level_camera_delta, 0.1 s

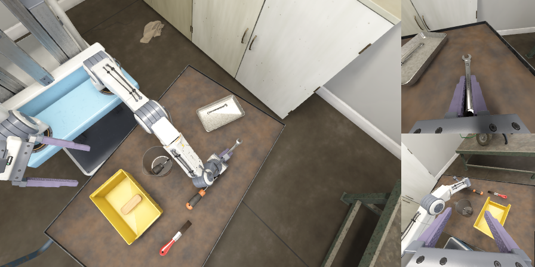R -273 511 78, 68 73 0, -30 28 -91, 80. L 187 919 208, 55 63 55, 71 0 -70, 12. Camera 1539, 6 95 31, 100 -6 0

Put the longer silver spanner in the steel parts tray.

R500500500 L493468519500507500488
